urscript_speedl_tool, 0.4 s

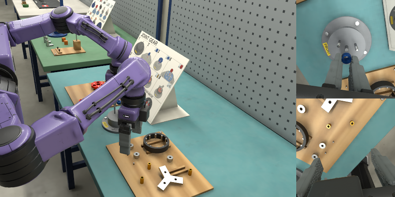R -22 499 655, 0 100 0, -28 0 -96, 94. L -83 533 931, -1 100 0, 100 1 -3, 17. Base. Camera 1490, 3 48 88, 100 -6 0

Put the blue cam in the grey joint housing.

speedl(in_tool([0.000, 0.000, 0.000, 0.00, 0.00, 0.00]), a=5) # right
rq_move(0) # right
speedl(in_tool([-0.001, -0.001, 0.006, 0.00, -0.02, 0.01]), a=5) # left
rq_move(225) # left
set_base([0.000, 0.000, 0.000])
